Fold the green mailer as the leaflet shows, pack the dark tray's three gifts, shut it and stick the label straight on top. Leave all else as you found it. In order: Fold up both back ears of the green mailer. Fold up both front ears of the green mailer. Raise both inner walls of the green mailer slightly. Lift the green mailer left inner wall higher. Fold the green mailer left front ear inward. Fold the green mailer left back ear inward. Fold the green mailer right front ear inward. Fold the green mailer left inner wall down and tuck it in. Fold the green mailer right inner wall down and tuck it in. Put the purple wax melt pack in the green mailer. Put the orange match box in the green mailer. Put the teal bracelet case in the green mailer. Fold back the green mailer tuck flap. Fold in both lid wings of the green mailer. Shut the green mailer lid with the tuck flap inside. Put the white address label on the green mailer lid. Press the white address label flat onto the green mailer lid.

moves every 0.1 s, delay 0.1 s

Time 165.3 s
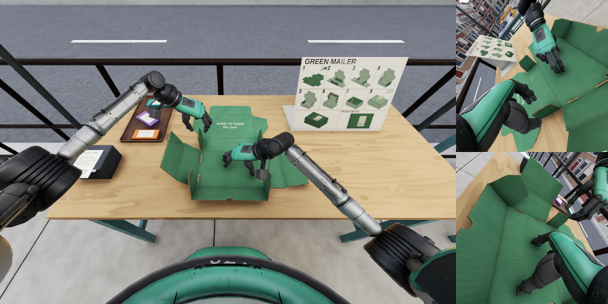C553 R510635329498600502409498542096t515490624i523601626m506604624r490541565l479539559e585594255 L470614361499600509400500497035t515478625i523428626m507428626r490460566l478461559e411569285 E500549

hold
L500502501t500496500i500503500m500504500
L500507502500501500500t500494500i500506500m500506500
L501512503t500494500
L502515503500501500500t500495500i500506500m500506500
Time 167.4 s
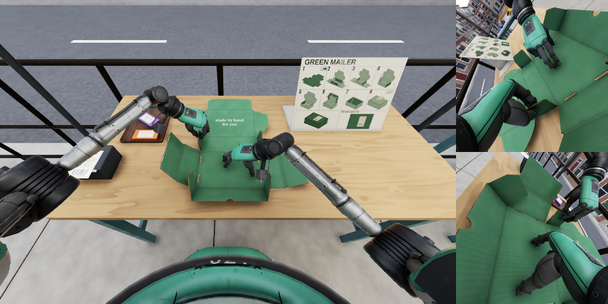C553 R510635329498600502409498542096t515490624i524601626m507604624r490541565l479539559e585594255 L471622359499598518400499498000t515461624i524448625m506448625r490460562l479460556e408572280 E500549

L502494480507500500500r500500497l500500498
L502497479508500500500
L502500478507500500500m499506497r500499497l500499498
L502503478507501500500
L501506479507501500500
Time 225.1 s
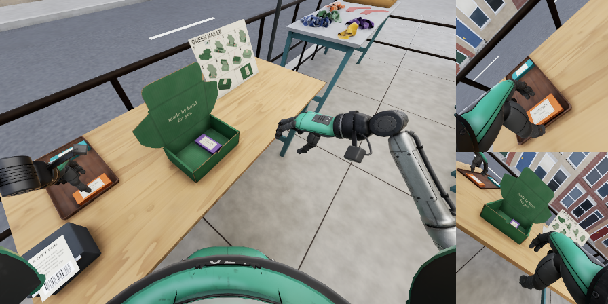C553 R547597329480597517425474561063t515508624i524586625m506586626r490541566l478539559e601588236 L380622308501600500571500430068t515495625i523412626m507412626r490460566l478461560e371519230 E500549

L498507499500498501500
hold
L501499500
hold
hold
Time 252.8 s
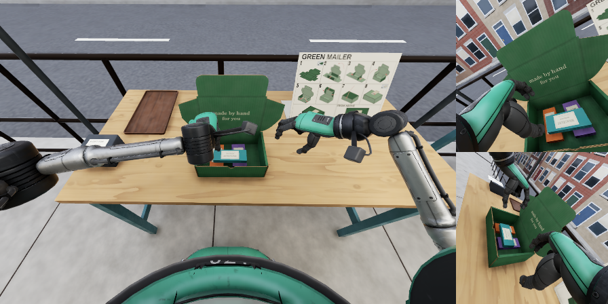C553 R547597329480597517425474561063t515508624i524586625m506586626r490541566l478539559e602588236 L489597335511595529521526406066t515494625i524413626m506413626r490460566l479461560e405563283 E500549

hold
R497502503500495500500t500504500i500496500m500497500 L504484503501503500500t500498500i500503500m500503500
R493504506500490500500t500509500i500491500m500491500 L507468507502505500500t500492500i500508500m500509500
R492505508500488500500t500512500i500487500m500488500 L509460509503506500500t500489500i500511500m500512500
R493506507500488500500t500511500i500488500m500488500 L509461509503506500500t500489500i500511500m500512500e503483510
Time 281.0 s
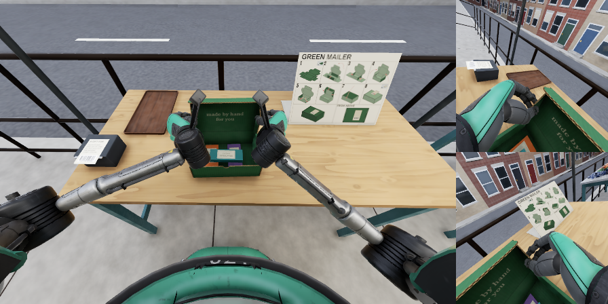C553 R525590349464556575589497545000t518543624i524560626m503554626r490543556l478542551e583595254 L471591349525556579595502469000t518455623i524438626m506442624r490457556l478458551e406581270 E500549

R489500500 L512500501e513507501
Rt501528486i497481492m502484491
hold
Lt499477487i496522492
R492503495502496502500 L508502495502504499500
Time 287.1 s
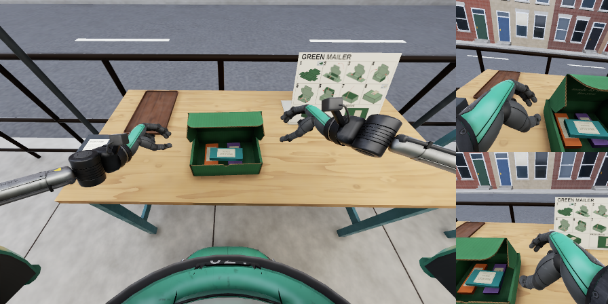C553 R542587338444580523522488597064t515507625i523586625m507586625r490540566l479539559e625545243 L448602338562571534527522406025t515473624i524433625m506433625r490460566l479461559e372544240 E500549

R486477507491486484500 L497500519499517515500
R477480507491488484500e477513548 L498500519500517515500
R465483507492490485500e467512557 L498500519500517515500
R454489506493494486500e459510560 L498501519499517515500
R448495504493497488500e452507557 L498501519499518516500e508497526
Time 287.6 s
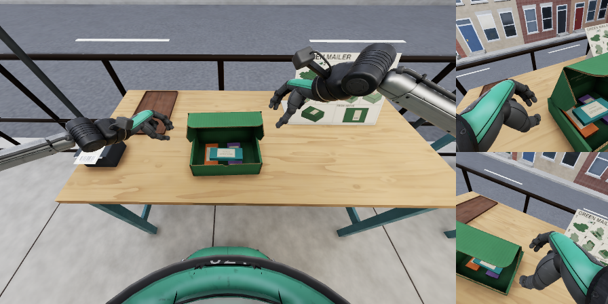C553 R532577340466594498498501600064t515507625i523586625m507586625r490540566l479539559e615552265 L446603347548586517492523403025t515473624i524433625m506433625r490460566l479461559e374544249 E500549

R445498504494499489500e447502552 L501502520501520515500e510499528
R444498504495499489500e444497546 L505502521503520514500
R444498503495499490500e441493541 L510505521504521512500
R444498503495499490500e439489534 L514506523506521510500
R444499503495499490500e436486528 L518507524507521508500
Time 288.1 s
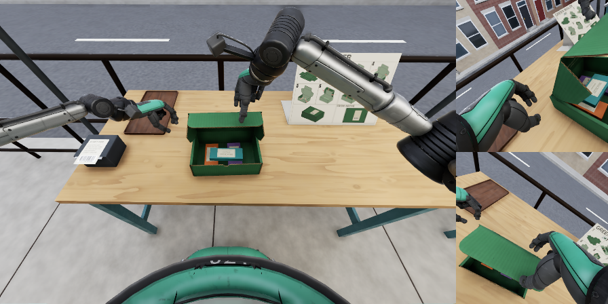C553 R505575342486598486496513599064t515507625i523586625m507586625r490540566l479539559e587552291 L447605357529596505454518413025t515473624i524433625m506433625r490460566l479461559e380545264 E500549

R444498503495499490500e436480522 L519507525508521507500
R460500501497499493500e455483513 L522510524508522507500
R482499501499500497500 L526511524508522507500
L537512518507517506500
L547515510504510504500
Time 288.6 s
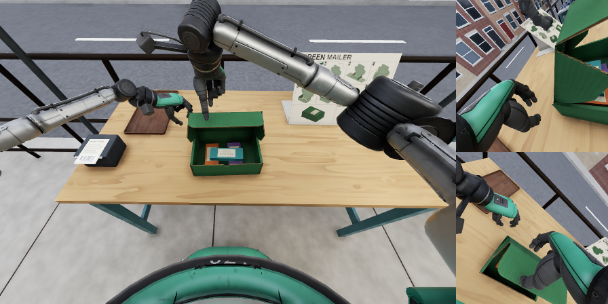C553 R484575343501598479497521598064t515507625i523586625m507586625r490540566l479539559e563545301 L458610370519598508422520440025t515473624i524433625m506433625r490460566l479461559e395552279 E500549

L551517504502505502500
L550517500
L536512499e518503510
L517505499
hold
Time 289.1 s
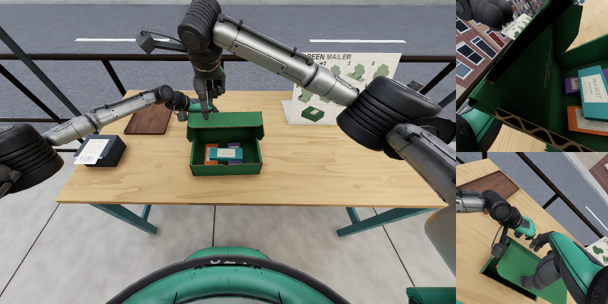C553 R484575343500598479497521598064t515507625i523586625m507586625r490540566l479539559e562545301 L481618372517598509416519449025t515473624i524433625m506433625r490460566l479461559e408557289 E500549

hold
R500505504 L498504496501499499500
R501511509 L498509492
R501517506 L498512489501499499500
R501518499 L499511490
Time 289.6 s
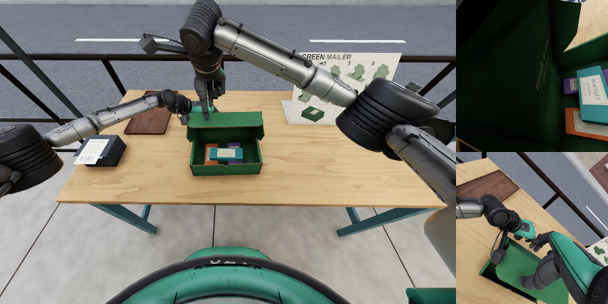C553 R484577345500598479497521598064t515507625i523586625m507586625r490540566l479539559e562546301 L482620371517598510417520448025t515473624i524433625m506433625r490460566l479461559e407558288 E500549

R501519491503500500500 L499507493
R501518487505500500500 L500503497
R500519486506500500500t500501500
R500519486505500500500 Lt501501500
R500519486506500500500
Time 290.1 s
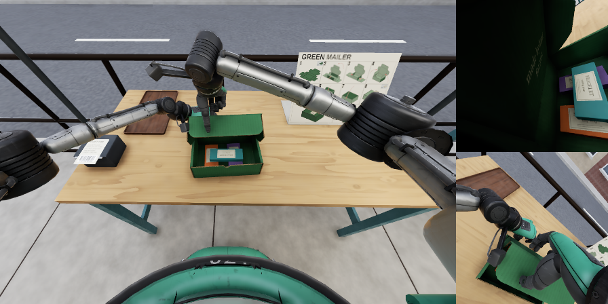C553 R484587341500599484497516599064t515507624i523586625m507586625r490540566l479539559e565551299 L481623369518598511417521448024t514472624i524433625m506433625r490460566l479461559e406559286 E500549

R501520485506500500500t500501500
R501522487507500500500i500499500e509508496
R501528487508500500500m499498500r500500501
R501536487510500500500
R501526495515500502500t500503500r500500502
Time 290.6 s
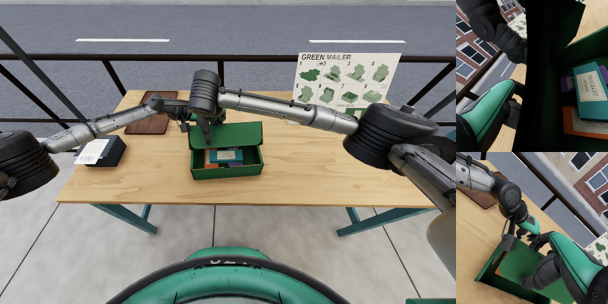C553 R484596336501600498497503600066t515506624i523586625m507586625r490540565l479539559e569556297 L481623369518598511417521448025t515473624i524433625m506433625r490460566l479461559e406559287 E500549

R500524496516500501500t500505500r500500502
R501524497516500501500i500498500m500498500r500500501
R501523495517500501500t500510500i500496500m500496499r500500498l500500498
R501521493517500501500r500500497
R500514495511500500500t500509500i500496500r500500497l501500497
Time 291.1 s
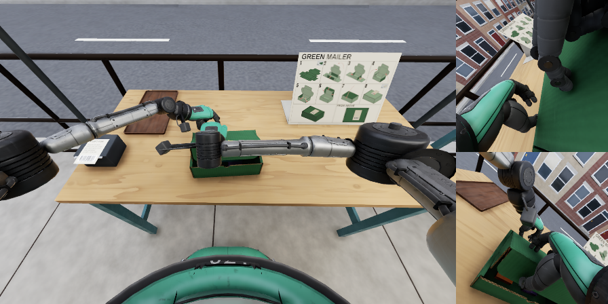C553 R484607334499597525497475597065t515505624i523584625m506585625r490540566l479539559e572562294 L481623369518598511417521448025t515473624i524433625m506433625r490460566l479461559e406559286 E500549

R500507499t500507500i500497500m500497500r500500497
Rt500504500i500498500r500500497l501501498
R500502501500500500500t500503500m501498500r500501498l500501498
Rt500502500i500499500l500501499
Rm501499500r500501500
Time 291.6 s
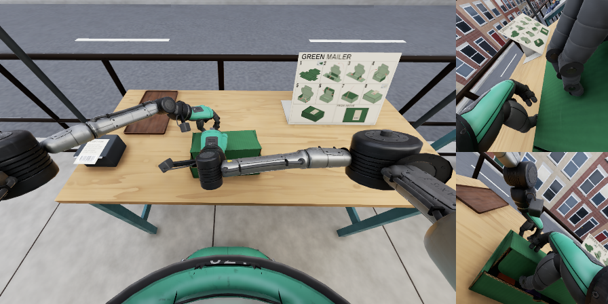C553 R484610333499593535497465593063t515507624i524584625m506585625r490540561l479540555e571565293 L481623369518598511417521448025t515473624i524433625m506433625r490460566l479461559e406559286 E500549

Rt500502500r500500502l500500501
Rl500499502
Ri500500501r500500502l500499502
Rr500500502 Lt500500501
Rt500503501m500499501l500500501
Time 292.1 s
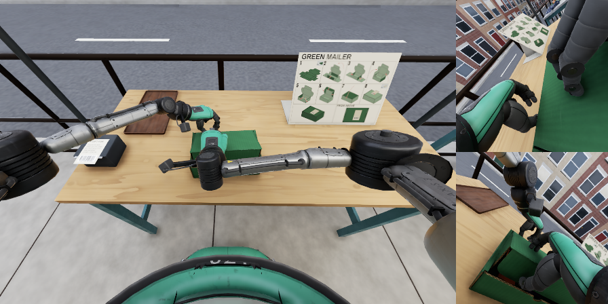C553 R484610332498594535497465593065t515505624i523585625m507585625r490541563l479539557e571565293 L481623369518598511417521448025t515473624i524433625m506433625r490460566l479461559e406559286 E500549

R501502499495500500500i500499500e500497501
R501504494488501500500t501507500i500497499m500497500e500496501
R501506492483501499500t501511500i500495499m499495499r500500498l501500499
R500510492481500499500m499492499 Lt500500499
R500510495482499499500t500507500m500493499
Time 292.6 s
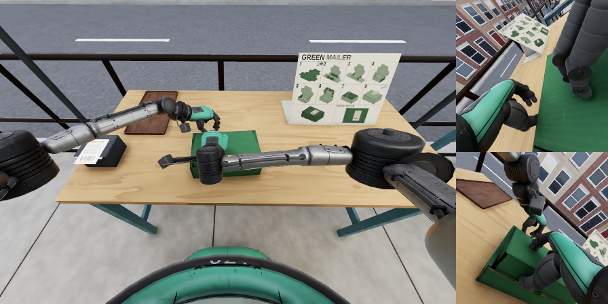C553 R484612330499597523497477597064t515507624i524584625m507588625r490541564l479539557e572564293 L481623369518598511417521448025t515473625i524433625m506433625r490460566l479461559e406559286 E500549

R500509498485500500500t500507500i500495500m500493500r500500499l500501499
R500508499490500500500t500508499i500494500m500493500r499501498l500501498
R500508500494500500500t500504499i500499500m500499500r500500497
R500506500t499494500i500503500m500503500r500500503l500500503
Rt499489501i500508501m500507501r500500504l500500503
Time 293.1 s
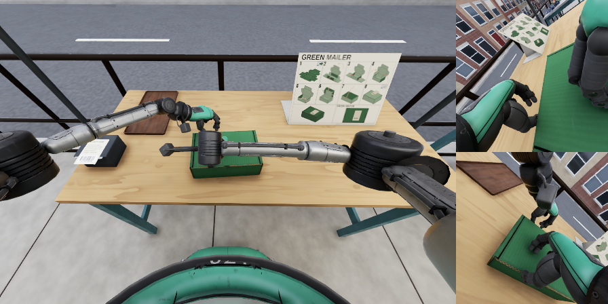C553 R484616328499600501497499600046t516518624i524579625m506579625r490541561l479540555e571565292 L481623369518598511417521448025t515473624i524433625m506433625r490460566l479461559e406559286 E500549

Rt499488501i500509501m500506501
Rt500494500i501509500m500506501r500500502l500500501
R501504502t500499500i501508500
R504495503499498499500t500507500i501495500m500495500r500499501l500499502 L493489502500499500500t501505500i500496500m500496500
R510480506499494499500t500513500i500488500m500489501r500499501 L481469505501498500500t501506500
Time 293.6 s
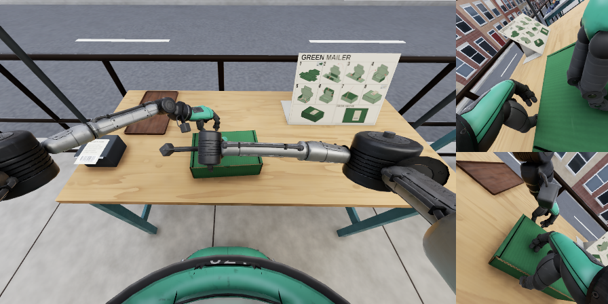C553 R484616328499600501496499600064t515507624i524586625m506584625r490541565l478540558e571566293 L481623369518598511417521448025t515473624i524433625m506433625r490460566l479461559e406559287 E500549

R516473510500488500500i500489500m500488500e525481501 L469459502503495498500
R521480511500483500500t500511500i500490500m500488500e533481497 L462465491505490495500t500501500
R524491512500481500500t500510500i500488500m500487500e536485492 L460480480507486493500
R525495513500480500500t500510500i500487500m500488500 L461491474509484492500
R524497513500481500500t500510500i500487500m500489500 L466497473509484491500
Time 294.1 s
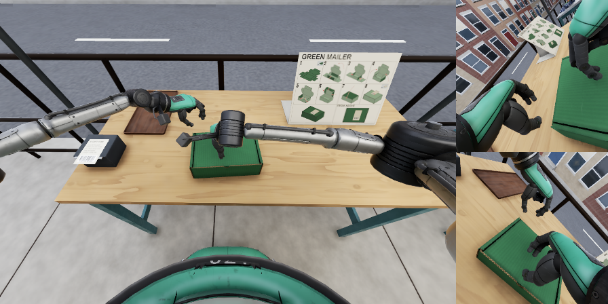C553 R493608332500600500474500597032t515523625i524571626m506568626r490540566l478539560e584558291 L466608366521596521426529439034t515478624i524429625m506429625r490460566l479461559e390552276 E500549

R521498511500484501500t500510500i500493500 L472499476508486492500
R518498509500486501500t500504500i500495500 L477500478506489493500
R516498508500487500500t500505500 L479499481506490494500
R514499507500489500500t501505498i499496498m500497498r500500499l501500499 L481500484505491495500
R513500507500490500500t500502500i500499500m500500499r500501500l501500500 L482500485505492495500
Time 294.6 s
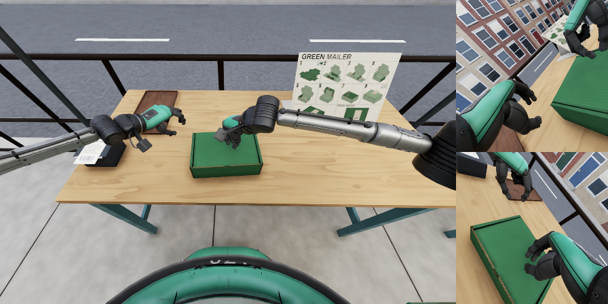C553 R503607337500600500447500585009t515534625i524558626m506558626r490540566l478539560e596553286 L451606355526588539447547429033t515478624i524429625m506429625r490460566l479461559e378552255 E500549

R512500506500491500500 L483500486505492496500
R512500506500491500500m500501501 L482501485505492496500
R512499506500491500500 L481501484505492497500
R512499507500491500500 L479502482505493497500
R511499506500491500500r500499500 L478502481505493497500
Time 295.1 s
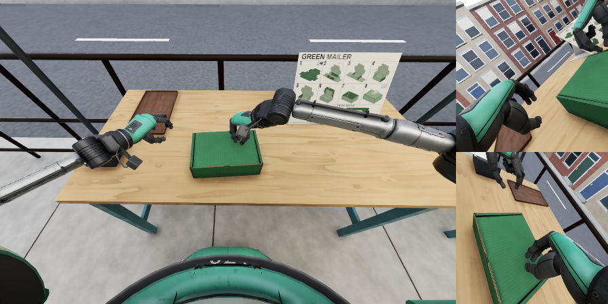C553 R509607341500600500433500575007t515536625i524557626m506557625r490541566l479539560e601551283 L442606348526582551461557428033t515478624i524429625m506429625r490460566l479461559e376560237 E500549

R513499506500490500500 L476503480505493497500
R517498508500487500500 L470505473507491497500
R521498511500484500500 L463506466509490497500
R524498512500481500500 L457507460510489498500
R525498513500480500500 L456506458510488498500
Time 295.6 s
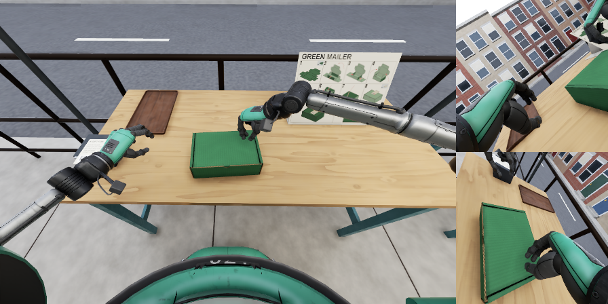C553 R517606345500600500419500559007t515536625i524557626m506557625r490540566l479539560e604549280 L428607335523574563475567430033t515477624i524429625m506429625r490460566l479461560e384570211 E500549

R525498513500480500500 L455508459509488497500
R524499513500481500500e497499503 L454509462509488497500e543510457
R515499508500487500500 L450511470507489498500e533507473
R506499504500494500500 L447514479504491498500e518505488
L444515487502492499500
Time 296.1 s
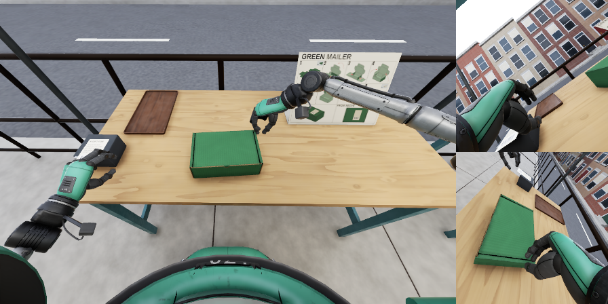C553 R529606351499600500405499530007t515536625i524557626m506557625r490540566l479539560e604548281 L403610316511562577491578438033t515477624i524429625m506429625r490460566l479461560e403575185 E500549

R499501500 L443516491500492500500
L450516503500493500500
L461517515500494500500
L477512515
hold
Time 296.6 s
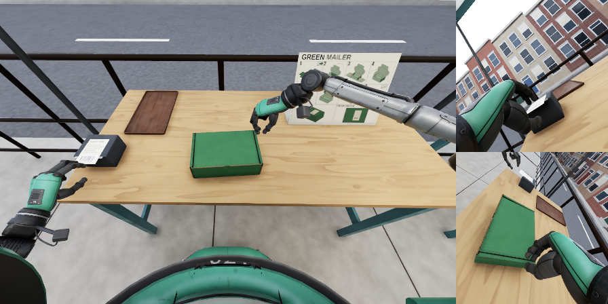C553 R529606351500600500404500529007t515536625i524557626m506557625r490540566l479539560e604548281 L377619315502561579499579439033t515477624i524429625m506429625r490460566l479461560e402578191 E500549

hold
L501499499
hold
hold
R500500500 L499500509
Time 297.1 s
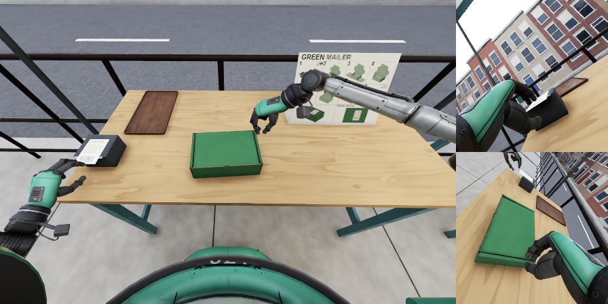C553 R529606351500600500404500529007t515536625i524557626m506557625r490540566l479539560e604548281 L374620317501561579500579439033t515477624i524429625m506429625r490460566l479461560e401579193 E500549

L499500517
L499501521
L498501519
L499500512
hold
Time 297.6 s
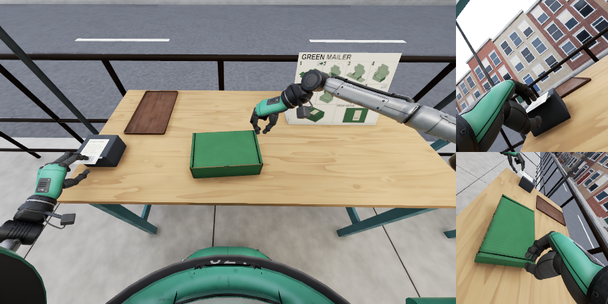C553 R529606351500600500404500529007t515536625i524557626m506557625r490540566l479539560e604548281 L374620324501561579500579439033t515477624i524429625m506429625r490460566l479461560e398581198 E500549

hold
hold
L500500500
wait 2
L500500500
hold
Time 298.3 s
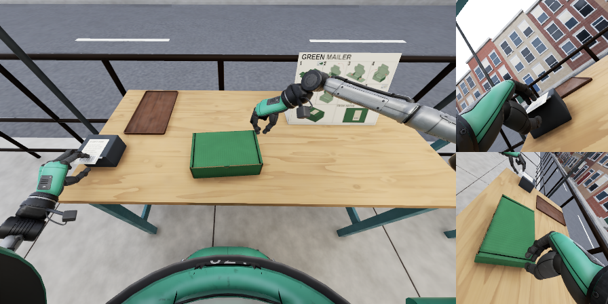C553 R529606351500600500404500529007t515536625i524557626m506557625r490540566l479539560e604548281 L374620325501561579500579439033t515477624i524429625m506429625r490460566l479461560e398582199 E500549

hold
Lt500495500i500504500m500505500
hold
Lm500505500
Lt500496500i500504500m500505500
Lm500505500
Lt499497500i500504500m500505500
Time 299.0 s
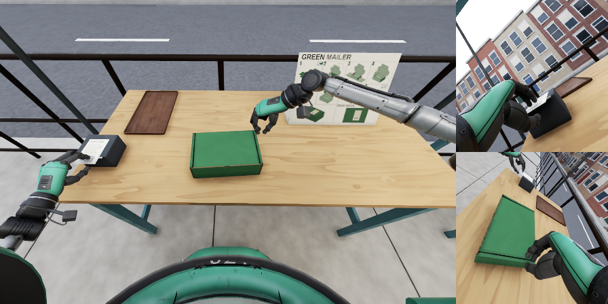C553 R529606351500600500404500529007t515536625i524557626m506557625r490540566l479539560e604548281 L374620325501561579500579439023t516472624i524433625m506435625r490460566l479461560e398582200 E500549

Lt499497500i500504500m500505500
Lt500496500i500504500m501505500
Lt500496500i500504500m501505500
Lt500496500i500504500m500503500
Lt500496500i500504500m500500499
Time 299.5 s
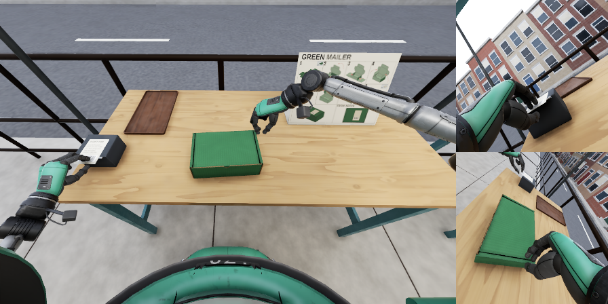C553 R529606351500600500404500529007t515536625i524557626m506557625r490540566l479539560e604548281 L374620325501561579500579439011t515467624i524440625m507442626r490460566l479461560e398582200 E500549

Lt500496500i500504500
L500501500t500496500i500504500
Lt500496500i500499500
Lt500496500i500499500
Lt500497500
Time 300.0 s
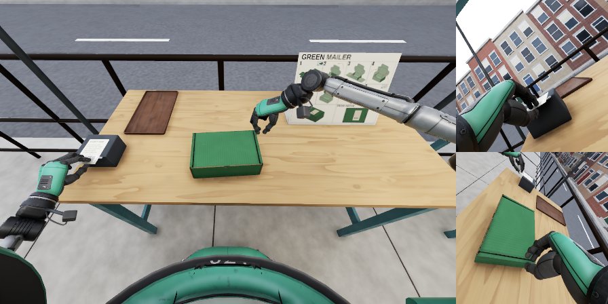C553 R529606351500600500404500529007t515536625i524557626m506557625r490540566l479539560e604548281 L374620325501561579500579439004t515461624i524443626m507442625r490460566l479461560e398582200 E500549

Lt500497499i499504499m500502500
Lt501493497i499507498m499504498r500500498l500500498
Lt501490496i499508498m499506498r500500497l500500497
Ll501500497
Li499506498r500500497l501500497
L500501500r500500497
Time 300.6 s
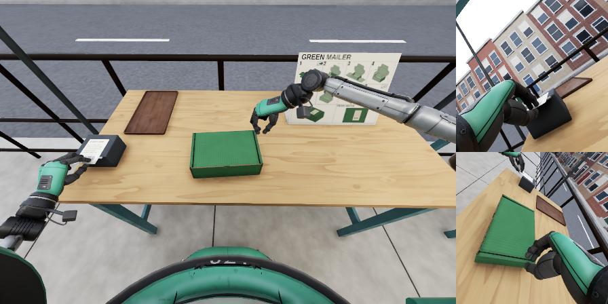C553 R529606351500600500404500529007t515536625i524557626m506557625r490540566l479539560e604548281 L374620325501561579500579439001t515460624i524445625m506443625r490460563l479461557e398582200 E500549

Ll500500498
Lr500500497l500500498
Ll500500498
hold
Lr499499498l500499498
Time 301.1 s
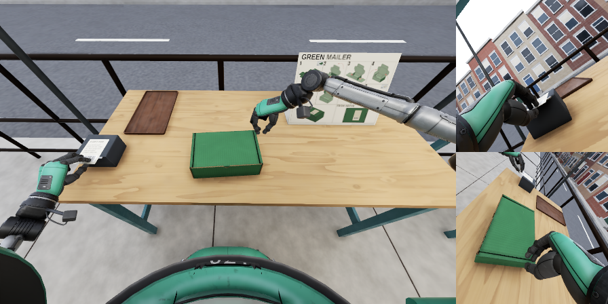C553 R529606351500600500404500529007t515536625i524557626m506557625r490540566l479539560e604548281 L374620325501561579500579439001t515460624i524445625m506443625r491460559l479461553e398582200 E500549

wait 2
Lr500499499l500499499
Le504504500
Le510509500
Lr500499499l500499500e514513501
Le516514502
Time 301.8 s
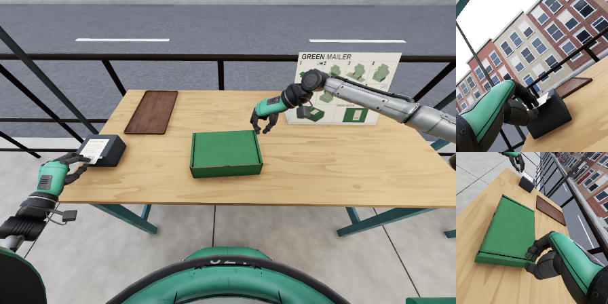C553 R529606351500600500404500529007t515536625i524557626m506557625r490540566l479539560e604548281 L374620325501561579500579439001t515460624i524445625m506443625r490459557l478459551e400583200 E500549

Le517514503
Le518514505
Le520515506
Le521515508
L500501500e521515509
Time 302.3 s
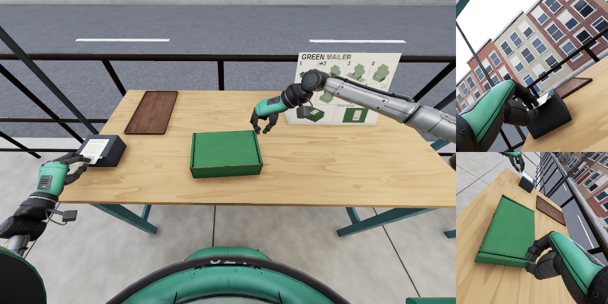C553 R529606351500600500404500529007t515536625i524557626m506557625r490540566l479539560e604548281 L374620325501561579500579439001t515460624i524445625m506443625r490458556l478458551e409591202 E500549

L500498499e514509505
L500493498e504502498
L500489497
L500487496
L500481495501500500500i498507498m500504498r500499499
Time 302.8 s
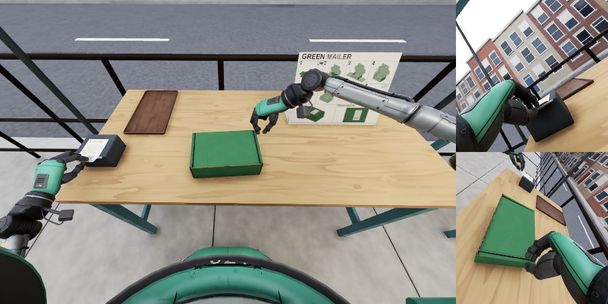C554 R529606351500600500404500529007t515536625i524557626m506557625r490540566l479539560e604548281 L374617324501561579500579439000t515457623i524445625m506445624r490458556l478458551e414594202 E500549

L500475494503500500500
L500472492505500500500
L500473489505500500500
L500475486505500500500
L500477483505500500500
